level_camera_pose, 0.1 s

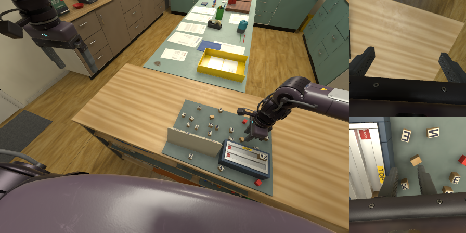R 337 559 267, 0 100 0, 30 0 95, 33. L -320 266 375, 0 100 0, -98 0 19, 110. Base. Camera 663, 0 83 55, 100 0 0
R584640317500600500530500595033 L420567344500600500402500519110 B500500500

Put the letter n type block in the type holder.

R579644328500600500527500596033
